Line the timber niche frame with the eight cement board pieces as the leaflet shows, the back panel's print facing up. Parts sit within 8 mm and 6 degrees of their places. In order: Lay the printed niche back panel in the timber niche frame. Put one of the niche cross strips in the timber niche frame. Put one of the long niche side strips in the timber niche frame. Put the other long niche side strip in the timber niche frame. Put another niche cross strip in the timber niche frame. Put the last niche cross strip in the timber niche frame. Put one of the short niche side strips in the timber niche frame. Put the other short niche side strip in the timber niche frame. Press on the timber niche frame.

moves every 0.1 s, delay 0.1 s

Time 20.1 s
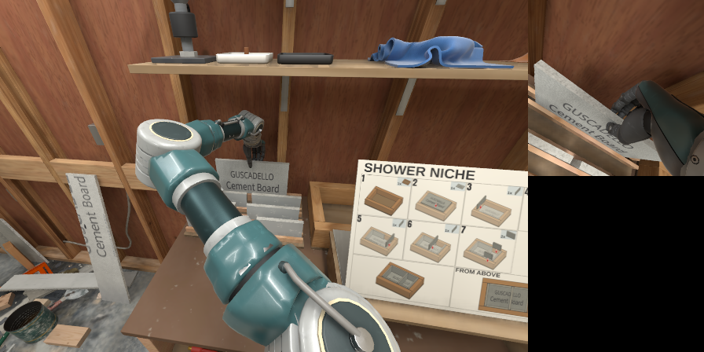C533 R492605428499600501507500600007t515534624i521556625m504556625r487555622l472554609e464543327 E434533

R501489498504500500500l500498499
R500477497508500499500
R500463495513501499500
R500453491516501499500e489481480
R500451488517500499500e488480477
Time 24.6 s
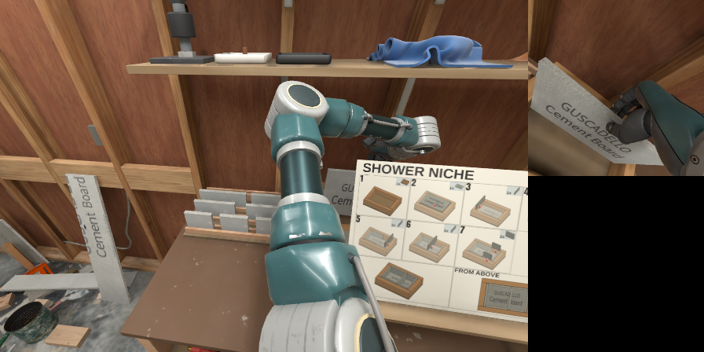C533 R595597392502600507506493600007t515534625i522557625m504556625r487554622l472552608e518532344 E434533

R501512502493494502500
R501513505492497501500
R500511509493499501500
R501507517e514510502
R502504524501501500500e515508501
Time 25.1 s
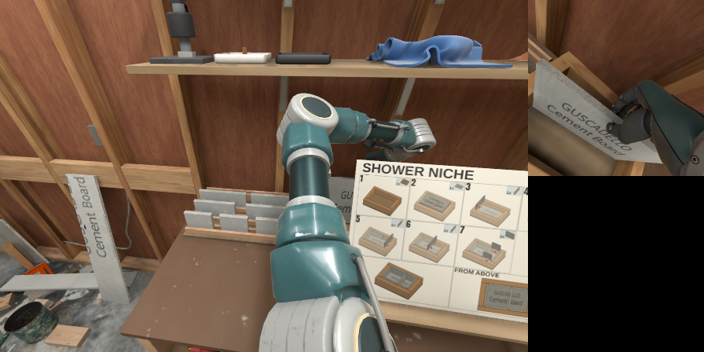C533 R596605395499600494498506600007t515533625i522556625m504556625r487554621l472552608e525538346 E434533

R503504527503501499500
R504506526503500499500
R503507521
R502507515502500500500
R501504507i498484493l501499500
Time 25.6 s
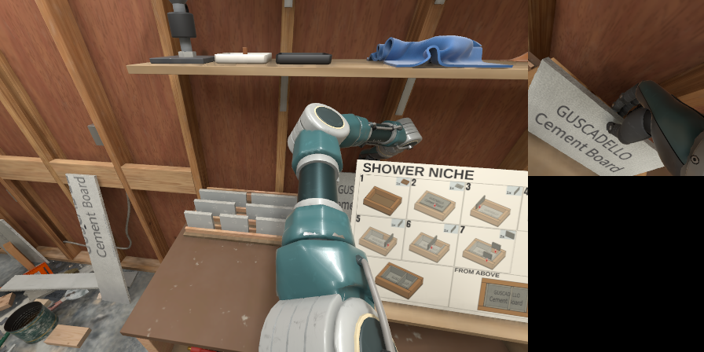C533 R598608409500600497498503600008t515535624i522558626m504557626r487556622l472553609e531542347 E434533

hold
Rt497519493m500493497r502492497
hold
Rt498514495i500487495m500495497r501494497
Rt499505499i500496499m500498499r500498499l500499500
R500501498t500499500i500501500m500501500r499501500l500501500
Rt500499500i499501500m501501500r500501500l500502500
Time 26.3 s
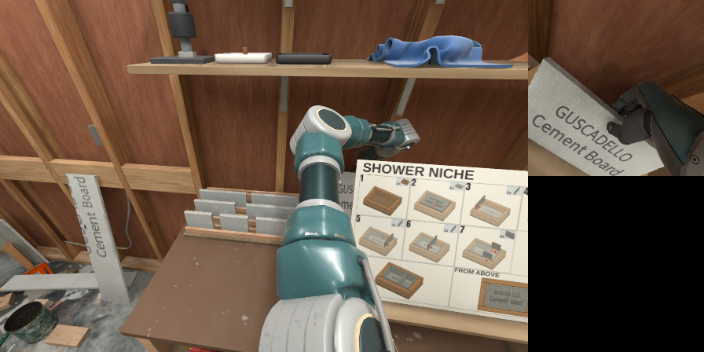C533 R598609411500600497499503600009t515534624i521559626m504558626r487557623l472554609e532544347 E434533

R500500498t500498500i500501500m501502500r500502500l500502500
Rt500498500i500501500m500502500r500502499l500502500
Rt500494500i500506499m500507499r500506499l500507500
Rt500489500i500511498m500511499r500512499l501520499
Rt500485500i500515498m500512499r501518499l501522499
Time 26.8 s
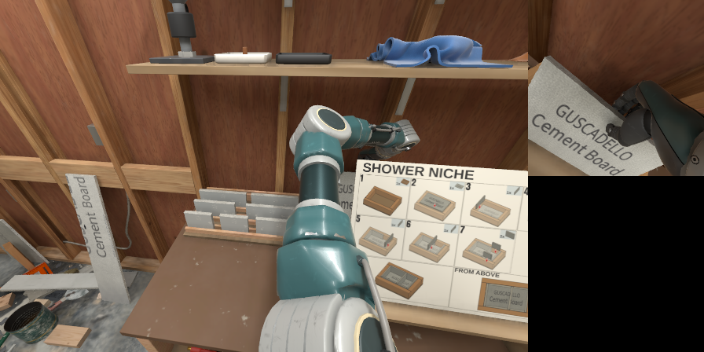C533 R598609411500600498499502600020t514530624i521565626m504564626r487563622l472560609e532543347 E434533

Rt500483500i500521497m500513499r500521498l501521499
Rt501487500i500519497m500510499r501514499l500514500
Ri500511499m500511499r500506500l500507500
Ri500499501m500508499
Ri500494502r500499500
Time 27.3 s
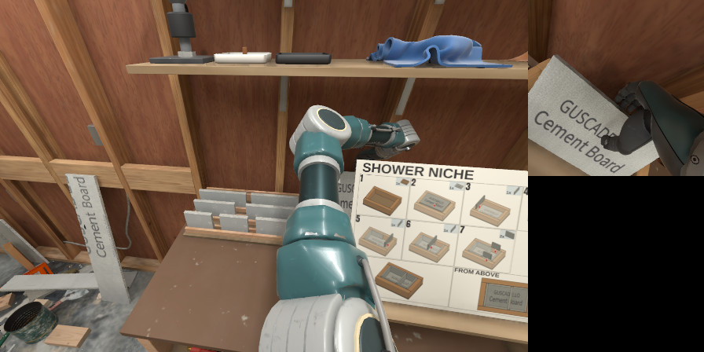C533 R598609411500600498499502600063t515510624i521590623m504586625r487585621l473586609e532543347 E434533

R500500498i500494502r500499500
R501502498501502500500i500494501m500497500
R502504499502504499500m500496501
R501504500501505499500i500499500m500496500
R500504500500505499500m500497500
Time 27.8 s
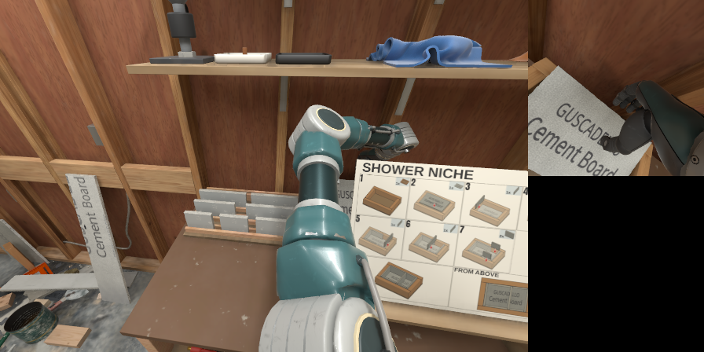C533 R599610411500600500503500600060t515510624i521583625m504586625r487584621l473586609e532543347 E434533

R500504501500504498500m500498500
R499505502501504498500
R499505502501504498500
R499505503500504498500
R500505503500503498500
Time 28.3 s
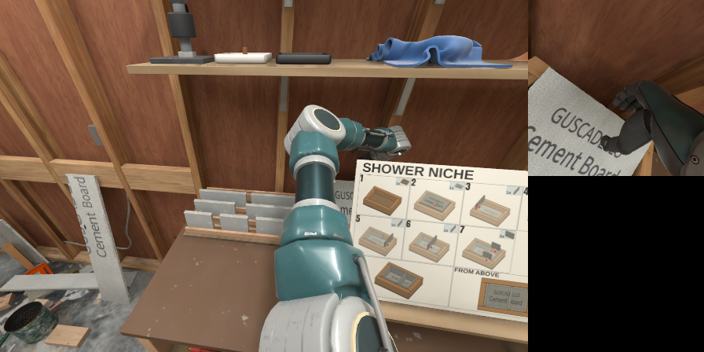C533 R599613412503600500511500599058t515510624i521583625m504583625r487584621l473586609e530544347 E434533

R500506503500502498500
R500506503500501498500
R500505504500500498500
R500505504500500498500
R501506504500500498500
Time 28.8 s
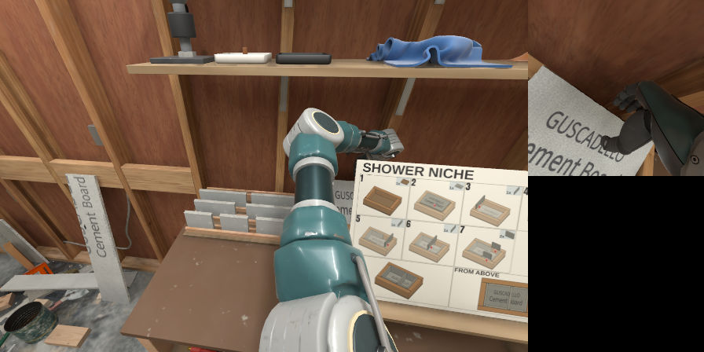C533 R599616415507600499513500599058t515510624i521583625m504583625r487584621l473586609e529545348 E434533

R501506504501500498500
R501506505501500498500
R500507505500500498500
R500506505500500498500
R500498505
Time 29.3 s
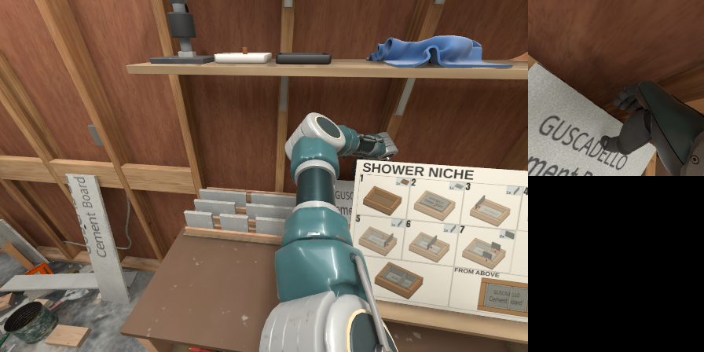C533 R600620419510599499513499599058t515510624i521583625m504583625r487584621l473586609e531548348 E434533

R501490506500500499500
R501486505
R500486502
R499488497
R498491492
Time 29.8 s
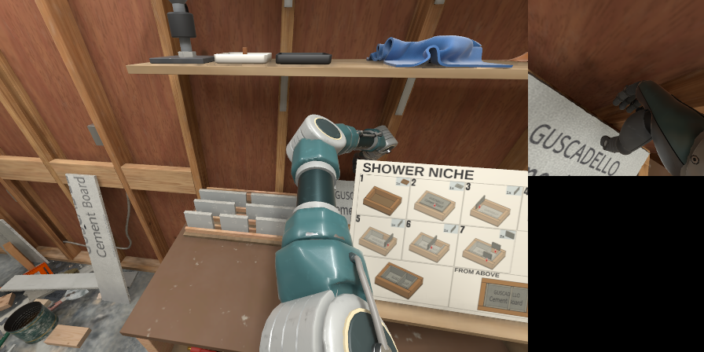C533 R600615422512599499513499599058t515510624i521583625m504583625r487584621l473586609e531548348 E434533

R498501488
R498511487
R498515488e503498499
R498515487
R498514485
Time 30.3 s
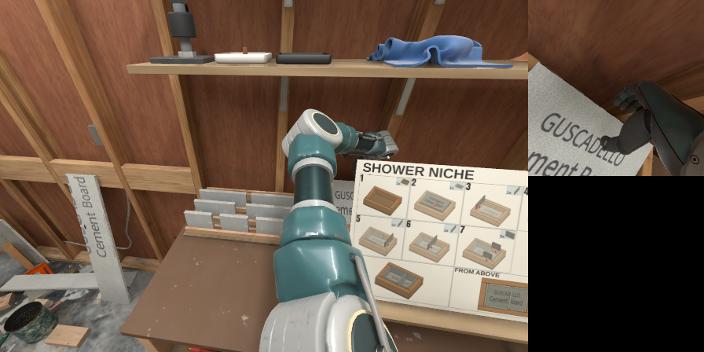C533 R599619416511599500513499599058t515510624i521583625m504583625r487584621l473586609e529546348 E434533

R498512484
R498510485
R498509484
R498506485
R498505487
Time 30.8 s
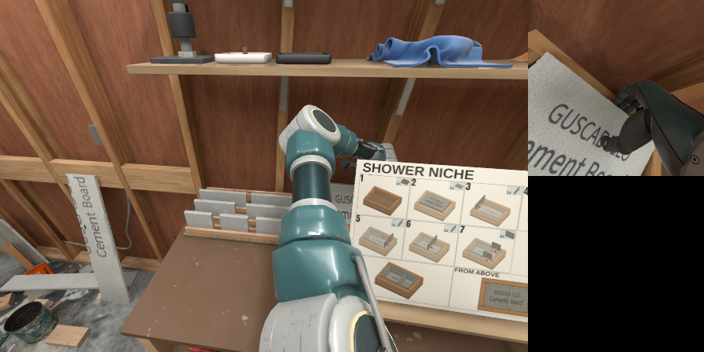C533 R598625409512599500513499599059t515510624i521584625m504584625r487584621l473586609e527544348 E434533

R499502492
hold
R500500498
Ri501499500
R500498499t500503500i501497500m500497500r500497500l499496500
R499487499t500509500i500491500m500492500r500492500l499490500
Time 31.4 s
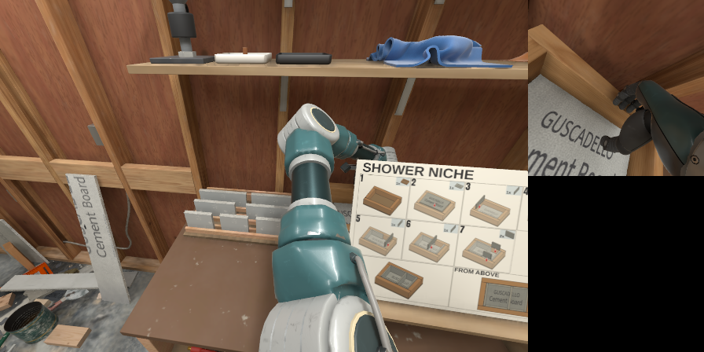C533 R598626406512599500513499599059t515510624i521583625m504583625r487584621l473586609e526543348 E434533

R496476498t500513500i500488500m500488500r500488500l500487500
R480474498t500512500i500488500m500488500r500488500l500488500
R462480498500500501500t500509500i500495500m500495500r500495500l500494500
R450489498500499501500t500502500i500496500m500495500r500495500l500497500e467481493
R446497498500499502500t500502500
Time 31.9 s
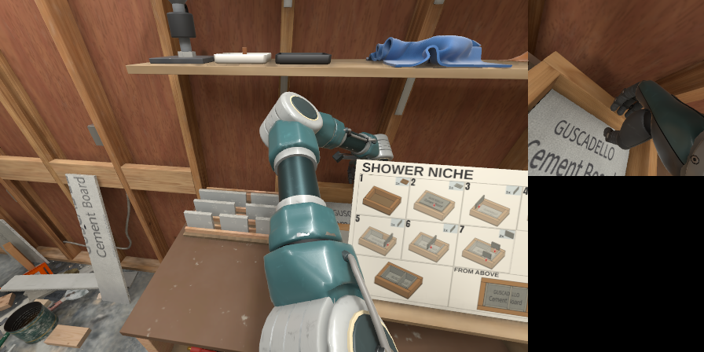C533 R587616406511599500513499599030t515524624i521570625m504570625r487571621l472571609e517537346 E434533

R446500498m500499500
R446501498500499501500t500511498i500494499m500497499
R445501499500499502500t500501500i499500500m500499500e468490488
R446500499500499502500t500507498i500496499m500497499
R447500499500499502500t500496501i500502501m500501501
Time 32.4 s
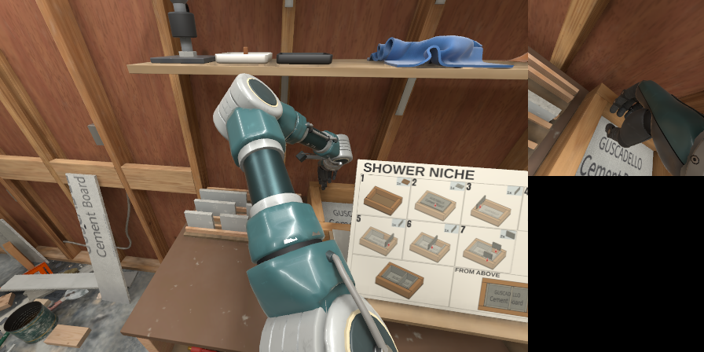C533 R558616406508600500512499599021t515530624i521566625m504566625r487568621l473570609e497529340 E434533

R447500499
R446500499500499502500e472496485
R446500500500499502500i500501500m500501500e475495484
R447500500e476498484
R447500501500499502500
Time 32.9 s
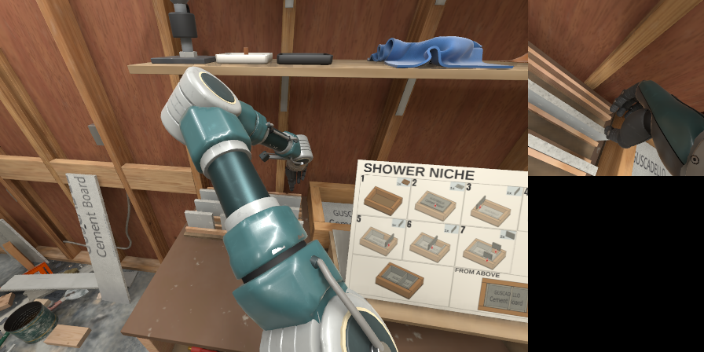C533 R528617407506600500510499599025t515527624i521567626m504567626r487568621l473570609e480526331 E434533

R446500502
R446500502500499502500
R446500502e479506486
R447499503500499501500e480508487
R447499504500499502500e479514487
